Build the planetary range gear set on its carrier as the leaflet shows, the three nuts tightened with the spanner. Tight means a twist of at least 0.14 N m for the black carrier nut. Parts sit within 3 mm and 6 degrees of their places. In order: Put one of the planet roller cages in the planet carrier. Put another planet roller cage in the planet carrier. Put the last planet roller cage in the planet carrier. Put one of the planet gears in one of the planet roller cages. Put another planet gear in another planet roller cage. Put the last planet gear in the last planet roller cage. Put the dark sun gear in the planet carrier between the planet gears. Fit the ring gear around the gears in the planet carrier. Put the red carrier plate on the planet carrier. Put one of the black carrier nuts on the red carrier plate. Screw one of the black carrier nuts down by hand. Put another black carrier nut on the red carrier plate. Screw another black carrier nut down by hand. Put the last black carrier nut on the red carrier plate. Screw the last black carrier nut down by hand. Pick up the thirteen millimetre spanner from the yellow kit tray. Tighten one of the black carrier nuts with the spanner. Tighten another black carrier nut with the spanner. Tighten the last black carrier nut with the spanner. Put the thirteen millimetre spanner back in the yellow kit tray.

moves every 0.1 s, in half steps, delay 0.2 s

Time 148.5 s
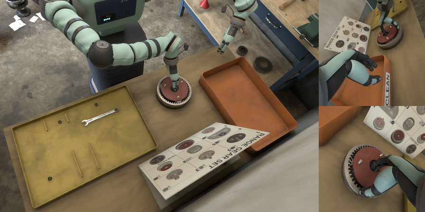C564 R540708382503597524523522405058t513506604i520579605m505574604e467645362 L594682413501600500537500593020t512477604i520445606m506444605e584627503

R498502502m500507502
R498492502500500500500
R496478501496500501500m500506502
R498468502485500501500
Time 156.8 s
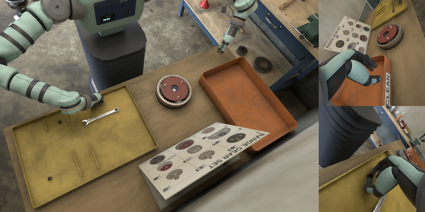C564 R453719349500600500571500571003t515527590i515549591m505537559e373660356 L594682413501600500537500593020t512477604i520445606m506444605e584627503

R511394505i500498499m500500499
R540408515502502498500
R574434525502504498500
R600464531500504500500
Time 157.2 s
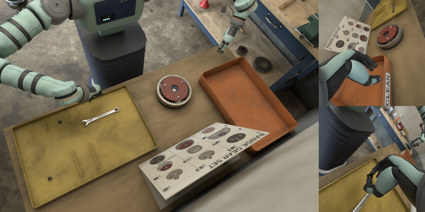C564 R458700351500600500571500570003t515527590i515549591m505537558e374651354 L594682413501600500537500593020t512477604i520445606m506444605e584627503

R611488535500506500500e592512457
R612498538500506498500
R612498538500506498500
R612500538500506498500
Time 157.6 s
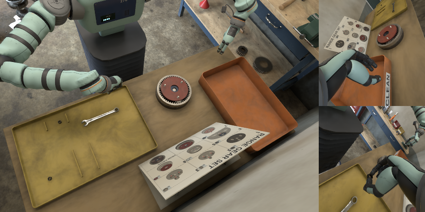C564 R481696358499600500574500568003t515527590i515549591m505537558e393653345 L594682413501600500537500593020t512477604i520445606m506444605e584627503

R612502538498506498500
R612502538498506498500
R613502536498506498500
R609506535498506498500
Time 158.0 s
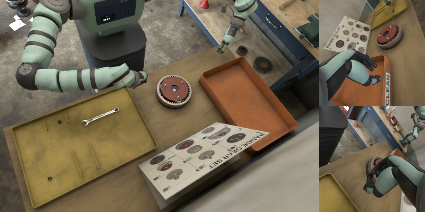C564 R507696366499600501576501565003t515527590i515549591m505537558e418655342 L594682413501600500537500593020t512477604i520445606m506444605e584627503

R601510533499506496500
R578526528499506496500
R549540517
R523540507
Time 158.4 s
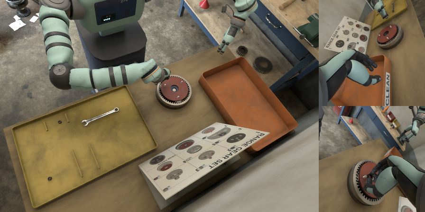C564 R528700373499600500579501562003t515527590i515549591m505537558e440658346 L595682413501600500537500593020t512477604i520445606m506444605e584627503

R505532503
R498518502
R498504502
hold
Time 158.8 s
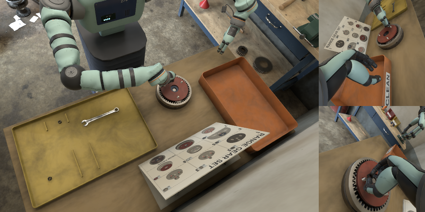C564 R532707374500600500579500561003t515527590i515549591m505537558e443662348 L594682413501600500537500593020t512477604i520445606m506444605e584627503

hold
R496504499
R495508497
R497508497
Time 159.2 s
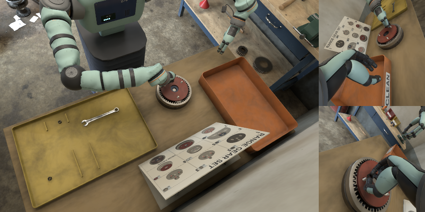C564 R532707374500600500579500561003t515527590i515549591m505537558e442663348 L594682413501600500537500593020t512477604i520445606m506444605e584627503

R498508500
R498508502
R496506501
hold
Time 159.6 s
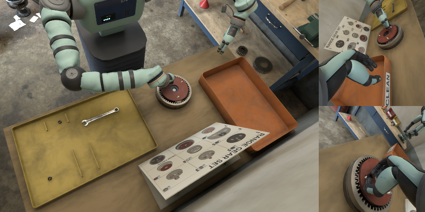C564 R532710374500600500579500561003t515527590i515549591m505537558e442664348 L594682413501600500537500593020t512477604i520445606m506444605e584627503

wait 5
R496498499
hold
Rt499502500i500497499
hold
R496498501500504500500t499503499i501495498m500500499e502492498
R496498501500508500500t500505498i501493497m500500498
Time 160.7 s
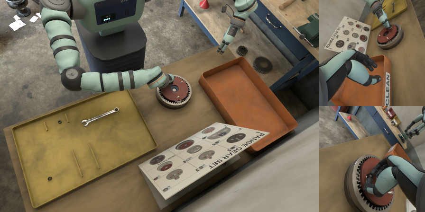C564 R532711373500600500579500561003t514527590i515550591m505537558e442665348 L594682413501600500537500593020t512477604i520445606m506444605e584627503

R496498501500532500500m500500497
R494498499500570502500
R494498499500596500500m500500498e488460491
R494498501500606498500m500501498
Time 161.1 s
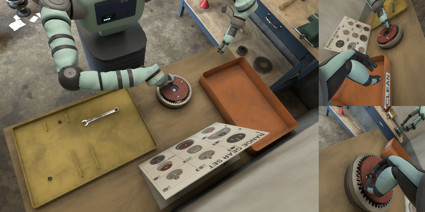C564 R531711373499600500593501537002t514528590i515549591m505537555e440659347 L595682413501600500537500593020t512477604i520445606m506444605e584627503

R494498501500608498500
R494496501498610500500
R494496501498612500500
R496496501498612498500
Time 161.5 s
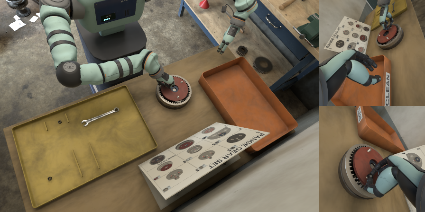C564 R531711373499600501590502457003t514528590i515549591m505538553e444654348 L594682413501600500537500593020t512477604i520445606m506444605e584627503

R495496503496594499500
R498496502496550499500
R498496502498516500500
hold
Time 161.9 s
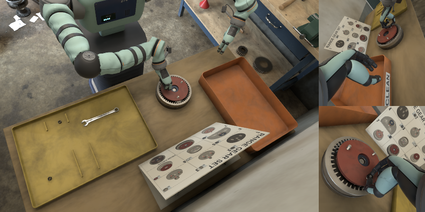C564 R530711373500600500547500412003t513527590i515548591m505538553e457649354 L595682413501600500537500593020t512477604i520445606m506444605e584627503

hold
Rt501504499i501497498
Rt500501500i500499500
Rt500499500i500501500
Rt500498500i500502500
Rt500498500i500502500
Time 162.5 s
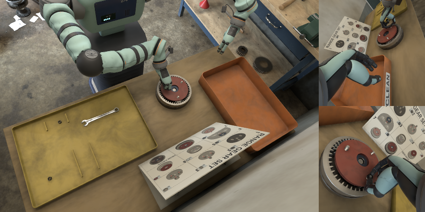C564 R530711373500600500546500411005t513526590i515549592m505538553e458649355 L594682413501600500537500593020t512477604i520445606m506444605e584627503

Rt500497500i500503500
Rt499497500i499503500
Rt500499500i499504500m500499503
Rt501500500m500499506
Rm500499506
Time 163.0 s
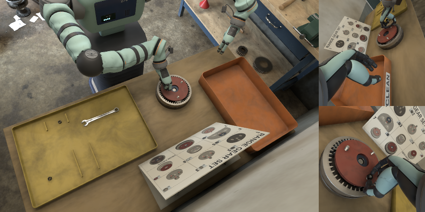C564 R530711373500600500546500411010t513522590i515553592m505537554e458649355 L594682413501600500537500593020t512477604i520445606m506444605e584627503

Rt501501500i500501500m500500505
Rm500500504
hold
hold
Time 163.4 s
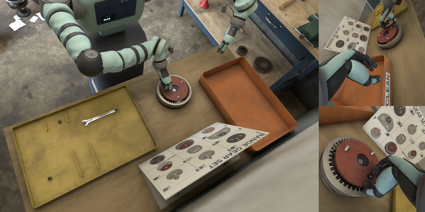C564 R530711373500600500546500411010t514523590i515555592m505536561e458649355 L594682413501600500537500593020t512477604i520445606m506444605e584627503

R490498490
R487500483
R509500496
R529498517
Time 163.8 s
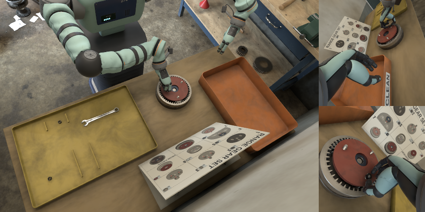C564 R529711371500600500546500411010t514523590i515555592m505536562e456649354 L594682413501600500537500593020t512477604i520445606m506444605e584627503

R518496531
R498498528t504502499
R472498508
R458496486t501500500
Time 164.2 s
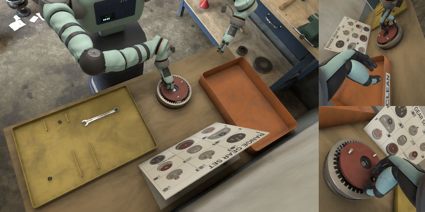C564 R532711376500600500546500411010t514523591i515555592m505536562e460649357 L595682413501600500537500593020t512477604i520445606m506444605e584627503

R473496473
R500496473
R526498494
R537498517
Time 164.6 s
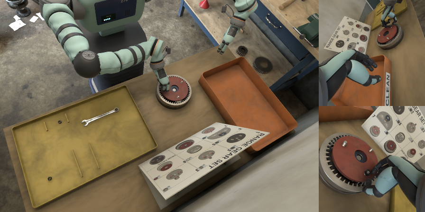C564 R528711371500600500546500411010t515524591i515556592m505536562e455649353 L594682413501600500537500593020t512477604i520445606m506444605e584627503

R520496529t500501500
R494498527t501502499
R468498507
R458496486
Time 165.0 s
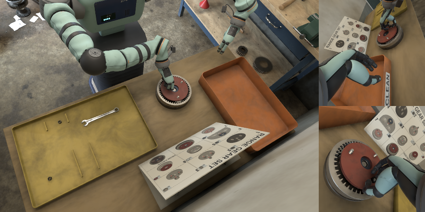C564 R532711376500600500546500411010t514523591i515555592m505536562e460649357 L595683413500600500537500593020t512477604i520445606m506444605e584627503

R475496474
R502496472
R528498494
R537498517
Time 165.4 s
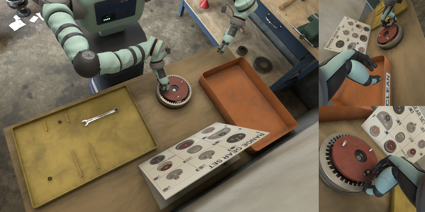C564 R528711371500600500546500411009t515524590i515556592m505536562e455649353 L594682413501600500537500593020t512477604i520445606m506444605e584627503

R520496529
R494498527
R469498509
R458496486
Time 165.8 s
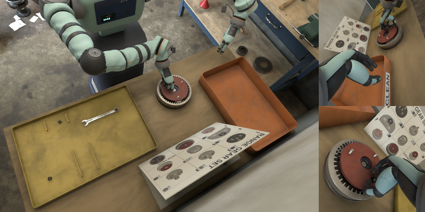C564 R532711376500600500546500411010t514523591i515555592m505536562e460649357 L595683413501600500537500593020t512477604i520445606m506444605e584627503

R473498473
R500498473
R526498494
R539496517
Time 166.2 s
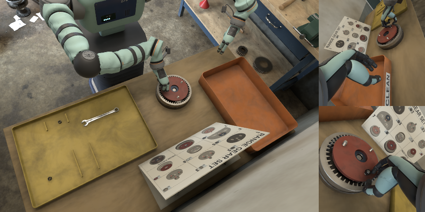C564 R528711371500600500546500411009t515524590i515556592m505536562e456649353 L594682413501600500537500593020t512477604i520445606m506444605e584627503

R520496529
R494498527
R470498507
R458496486
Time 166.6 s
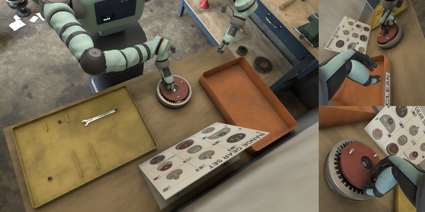C564 R532712376500600500546500411010t514523591i515555591m505536562e460649357 L595683413501600500537500593020t512477604i520445606m506444605e584627503

R473498473
R500498471
R526498494
R537498517
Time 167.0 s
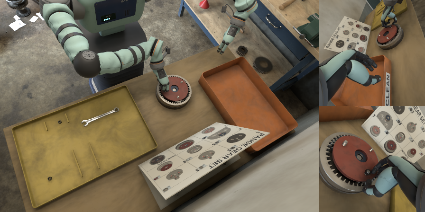C564 R528711371500600500546500411009t515524590i515555592m505536562e456649353 L594682413501600500537500593020t512477604i520445606m506444605e584627503

R520496529
R496498528
R469498509
R456498486
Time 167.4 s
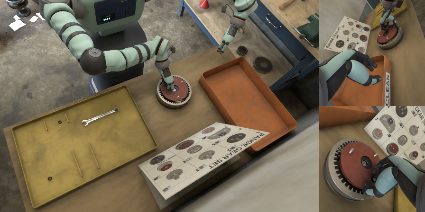C564 R532712376500600500546500411010t514523591i515555591m505536562e460649357 L595683413501600500537500593020t512477604i520445606m506444605e584627503

R474498471
R500498473
R526498494
R538498515
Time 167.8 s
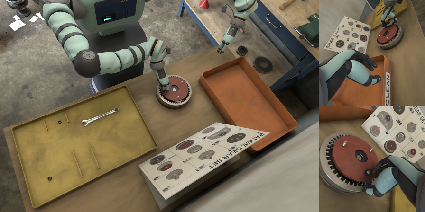C564 R528712371500600500546500411009t515524590i515555591m505536562e456649353 L594682413501600500537500593020t512477604i520445606m506444605e584627503

R520498529
R495498530
R469498511
R456498486
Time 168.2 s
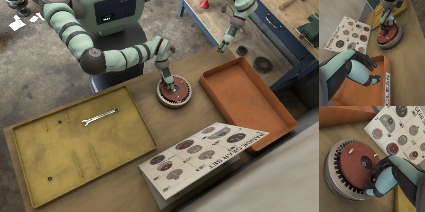C564 R532712376500600500546500411010t514523591i515555591m505536562e460649357 L595683413501600500537500593020t512477604i520445606m506444605e584627503

R474498471
R500498471
R527498492
R538498515
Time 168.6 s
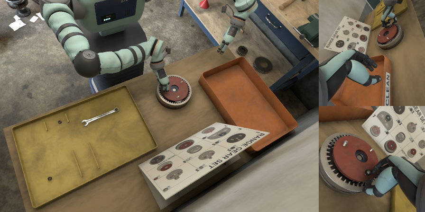C564 R528712371500600500546500411009t515524590i515555591m505536562e456649354 L594682413501600500537500593020t512477604i520445606m506444605e584627503

R520498529i499500501
R495498530
R469498511
R457498490
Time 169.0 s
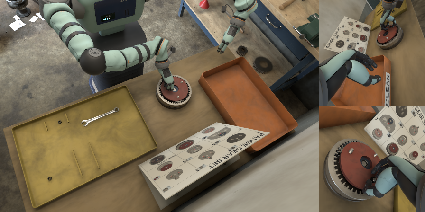C564 R532712376500600500546500411010t514523590i514555592m505536562e460649357 L595683413501600500537500593020t512477604i520445606m506444605e584627503

R479498485
R506498491
R513498497
hold
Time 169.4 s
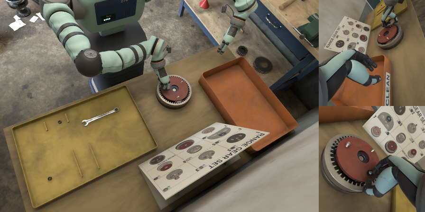C564 R529711374500600500546500411009t515524590i514555592m505536562e458648355 L594682413501600500537500593020t512477604i520445606m506444605e584627503

Ri500501500
hold
R496498499
R491498488
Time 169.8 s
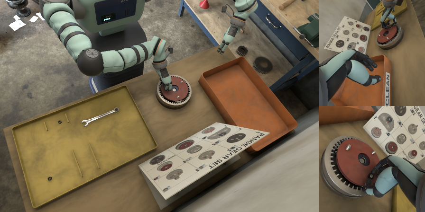C564 R530712374500600500546500411009t515524590i515555591m505536562e458649355 L595682413501600500537500593020t512477604i520445606m506444605e584627503

R488498479
R510498494
R529498515
R518498529
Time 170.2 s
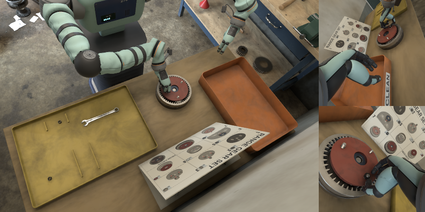C564 R530712372500600500546500411010t513523591i515555591m505536562e457649355 L594682413501600500537500593020t512477604i520445606m506444605e584627503

R497498530
R471498512
R458498488e468504478
R474498471
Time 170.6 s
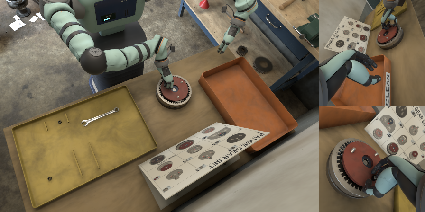C564 R531711376500600500546500411010t515524590i515556592m505536562e459648356 L595683413500600500537500593020t512477604i520445606m506444605e584627503

R499498469
R527498492i500499500
R539498517
R520498529
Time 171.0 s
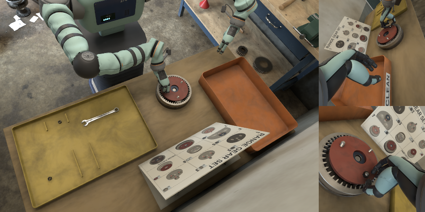C564 R530712371500600500546500411010t514523591i515555591m505536562e457650354 L594682413501600500537500593020t512477604i520445606m506444605e584627503

R495498530
R469498509
R456498486
R474498471
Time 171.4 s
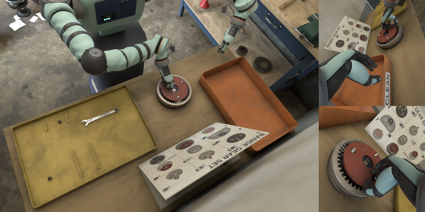C564 R531712376500600500546500411010t515524590i515556591m505536562e459649356 L595683413500600500537500593020t512477604i520445606m506444605e584627503

R500498471
R527498492
R537498517
R520498531
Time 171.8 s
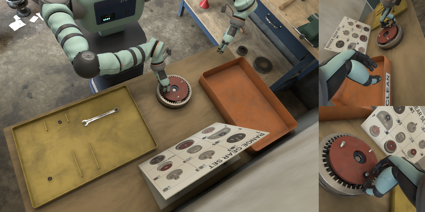C564 R530712371500600500546500411010t514523591i515555591m505536562e457650354 L594682413501600500537500593020t512477604i520445606m506444605e584627503

R495498530
R469498509i500501500
R456498486
R472498471i499499500
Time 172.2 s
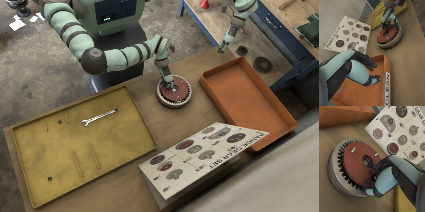C564 R531712376500600500546500411010t515524590i515556592m505536562e459649356 L595683413500600500537500593020t512477604i520445606m506444605e584627503

R498498471
R527498492
R540498515
R520498531
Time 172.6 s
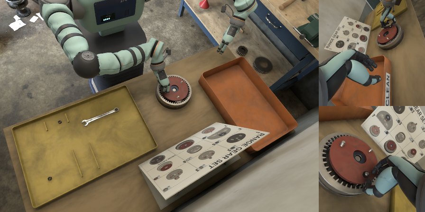C564 R530712371500600500546500411010t514523591i514555591m505536562e457650354 L594682413501600500537500593020t512477604i520445606m506444605e584627503

R495498530
R469498509
R456498486
R471498473i500498500
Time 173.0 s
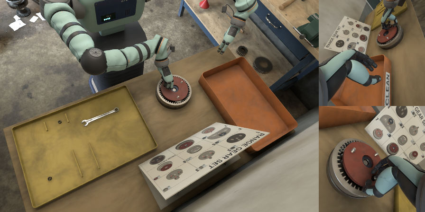C564 R531711376500600500546500411010t515524590i514557592m505536562e459649356 L595683413500600500537500593020t512477604i520445606m506444605e584627503

R500498471
R527498492
R537498517
R520498529
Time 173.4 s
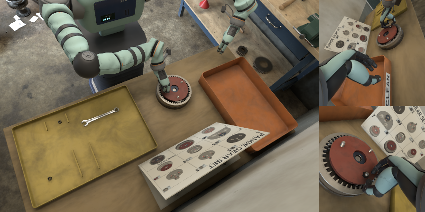C564 R530712371500600500546500411010t513522591i515555591m505536562e457650355 L594682413501600500537500593020t512477604i520445606m506444605e584627503

R495498530
R469498511
R457498490
R477498485
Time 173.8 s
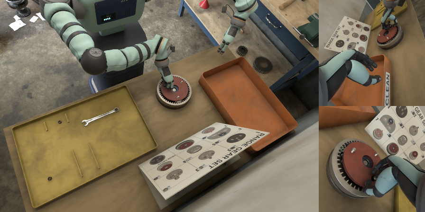C564 R531711376500600500546500411010t515524590i515557592m505536562e459649356 L595683413500600500537500593020t512477604i520445606m506444605e584627503

R506498491
R513498497i500499500
R506498501
hold
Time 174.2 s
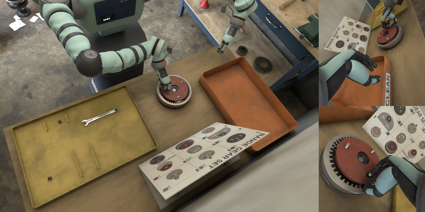C564 R530711374500600500546500411009t515524590i514555592m505536562e458649355 L594682413501600500537500593020t512477604i520445606m506444605e584627503

hold
Rt499497500i499503500
hold
Ri499504500
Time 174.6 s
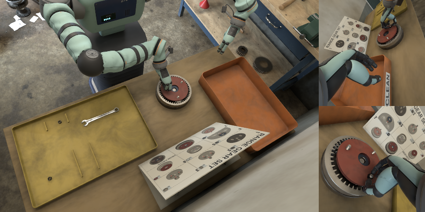C564 R530712374500600500546500411009t515523590i514555591m505536562e458649355 L594682413501600500537500593020t512477604i520445606m506444605e584627503

Rt500499500
hold
hold
R498494500
R498476502
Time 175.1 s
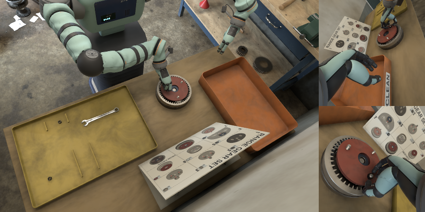C564 R530712374500600500546500411013t514521590i514558591m505536562e458649355 L594682413501600500537500593020t512477604i520445606m506444605e584627503

R494454499
R482430488500498500500i500499500
R467420474500494500500
R439446451500488500500e419486459
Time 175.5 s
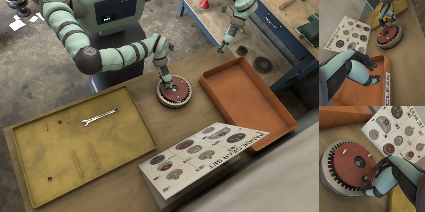C564 R529703373500600500546500411014t514521590i514559591m505536562e455643354 L595682413501600500537500593020t512477604i520445606m506444605e584627503

R417478430500484500500
R407496420500484502500
R404498419500484502500
R404498425500482500500
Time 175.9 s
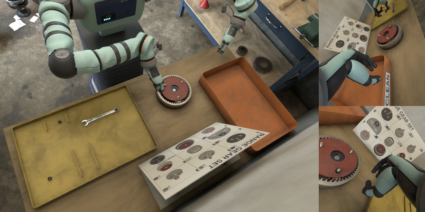C564 R513696359500600500556500417013t514521590i514558591m505536562e433642344 L594682413501600500537500593020t512477604i520445606m506444605e584627503

R403498429500482500500
R399498432500482502500
R395498439500482502500
R389500446500484500500
